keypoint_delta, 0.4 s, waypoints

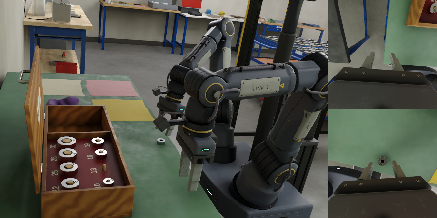R 67 555 1190, -18 97 -14, -60 0 80, 55. L 108 424 660, -1 100 0, -28 0 96, 46. Base. Camera 616, 5 37 93, 99 -12 0

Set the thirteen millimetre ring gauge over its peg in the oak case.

R496547498503500500503500500 L500500500 B500500500
